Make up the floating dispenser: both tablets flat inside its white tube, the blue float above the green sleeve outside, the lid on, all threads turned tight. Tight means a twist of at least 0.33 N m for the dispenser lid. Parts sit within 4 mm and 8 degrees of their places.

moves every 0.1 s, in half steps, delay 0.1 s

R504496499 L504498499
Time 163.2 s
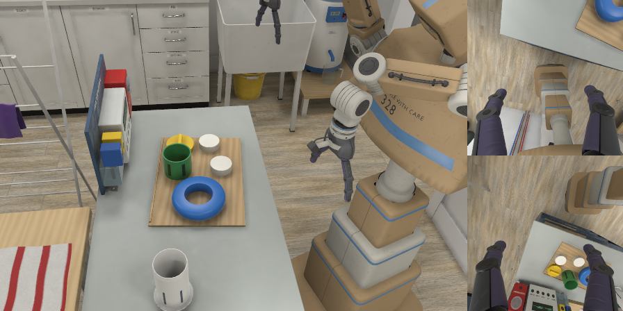C542 R533663595500600500543500410126t500426646i500574647e579583554 L565681432500600500456500590126t500575646i500426647e618602413

B502502500
B508509502
B517517503
B525525504
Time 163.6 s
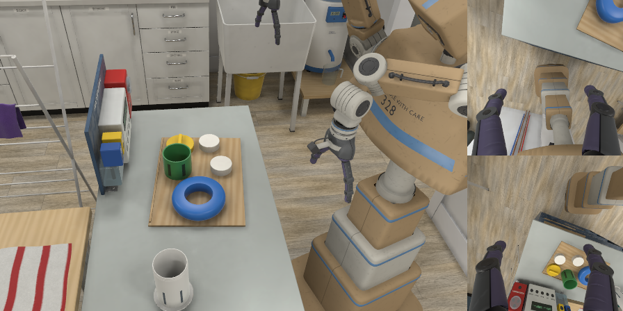C542 R532663593500600499544499410126t500426646i500574647e578583552 L564681429500600499456501590126t500575646i500426647e618602410

B531532506
B537539507
B540542507
B542543507
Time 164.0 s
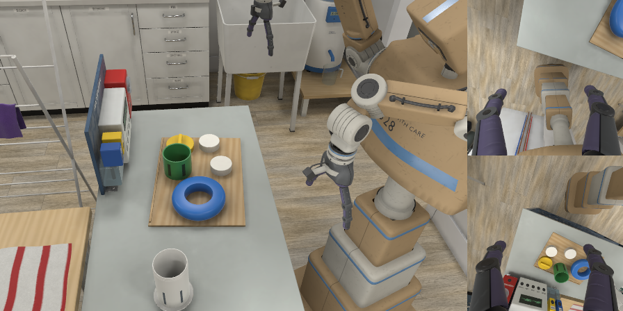C542 R525663574500600500545500411126t500426646i500574647e571583533 L560682411500600500455500589126t500575646i500426647e614602392

B542543508
B539541508
B536537507
B530530505
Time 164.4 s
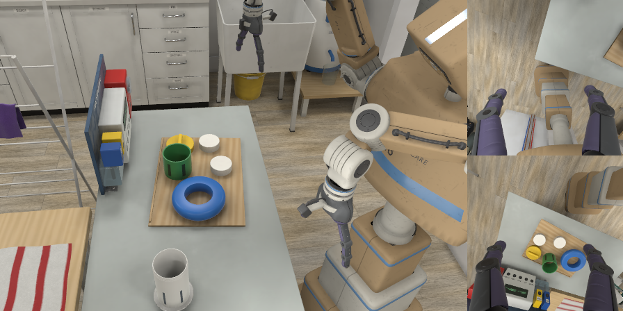C542 R515663544500600500547500412126t500426646i500574647e563583508 L553682382500600500453500588126t500575646i500426647e608602369

B523524504
B515516503
hold
hold
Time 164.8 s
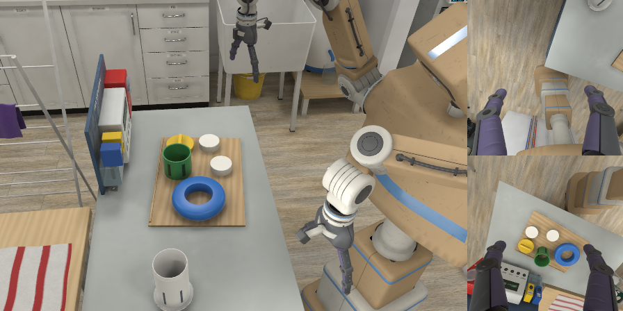C542 R511663531500600500548500412126t500426646i500574647e558583494 L551681370500600500452500588126t500575646i500426647e605602354

hold
hold
hold
hold
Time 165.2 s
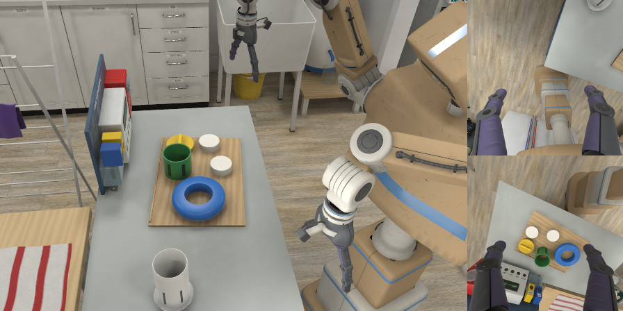C542 R510663532500600500548500412126t500426646i500574647e558583493 L551681371500600500452500588126t500575646i500426647e605602354

hold
hold
hold
hold
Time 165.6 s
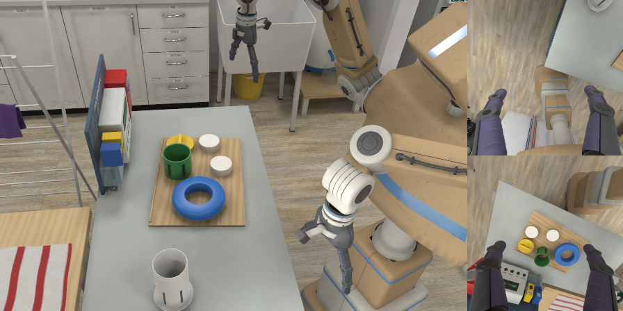C542 R510663532500600500548500412126t500426646i500574647e558583493 L551681370500600500452500588126t500575646i500426647e605602354

hold
B500500504
B498500517
B496500534
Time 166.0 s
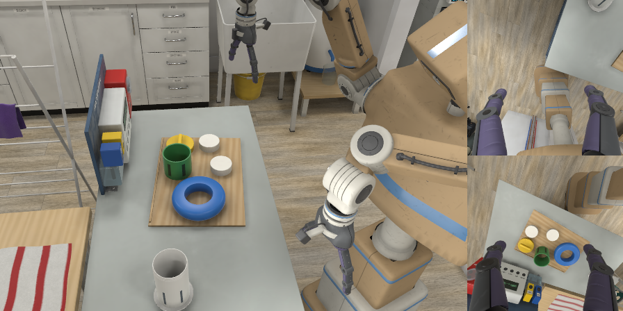C542 R510663531500600500549500413126t500426646i500574647e558583493 L551681370500600500451500587126t500575646i500426647e605602354

B495499549
B494499559
B492499567
B492500567
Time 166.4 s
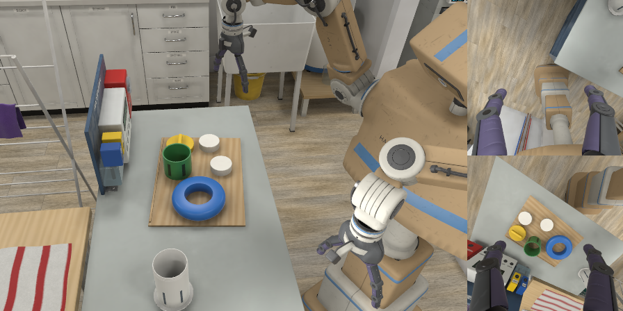C542 R499663513500600500561500421126t500426646i500574647e553583484 L564681360500600500439500579126t500575646i500426647e618602353

B493500560
B495499547
B497499532
B499500515
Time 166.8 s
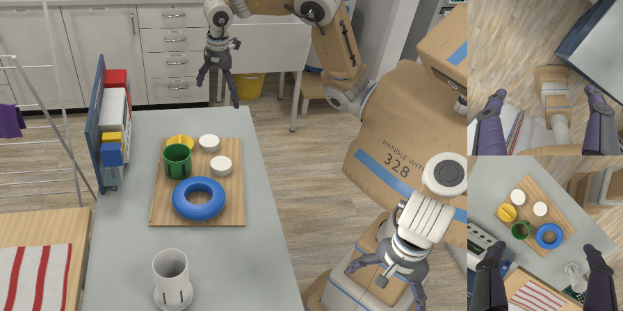C542 R490663493500600500573500432126t500426646i500574647e548583472 L579681352500600500427500568126t500575646i500426647e635602354

hold
hold
hold
hold
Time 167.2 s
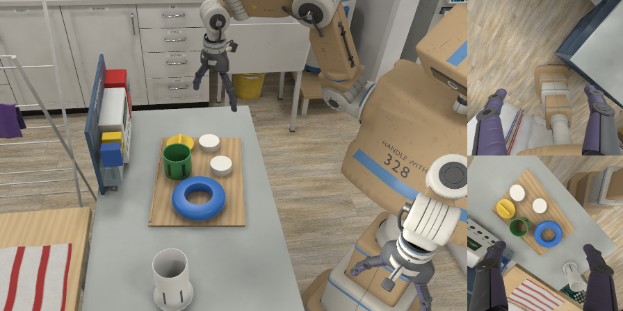C542 R489663491500600500574500433126t500426646i500574647e547583470 L580681352500600500426500567126t500575646i500426647e637602354

hold
hold
R499508474499500502500t500505500i500494500
R492522445495500504500t500512500i500488500
R484536413494500506500t500512500i500489500
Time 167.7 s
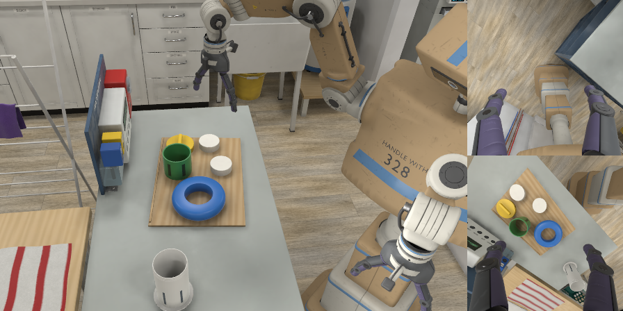C542 R489664489500600500574500433126t500427646i500572647e547584469 L580681352500600500426500567126t500575646i500426647e637602354

R480544397492500507500t500508500
R477548384491500509500t500505502i500490502
R477548384490500510500t500498500i500497500
R477550382490500510500t500499499
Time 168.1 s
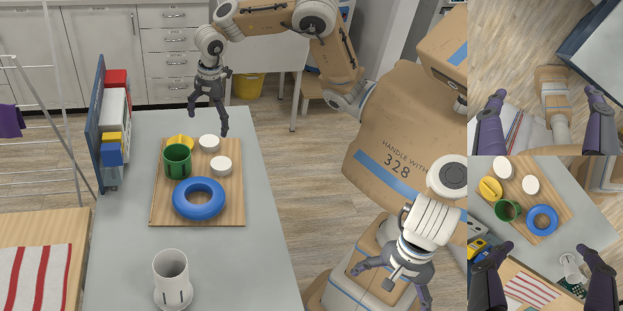C542 R485672472496600496574500433106t500439647i500561647e545587462 L580681351500600500426500567126t500575646i500426647e637602354

R477550382490500510500t500501499
R477550382490500510500t500509501i500488501e475542447
R477550382490500510500t500521501i500469499e475556434
R476550383488500509500t500499499i500503499e477572423
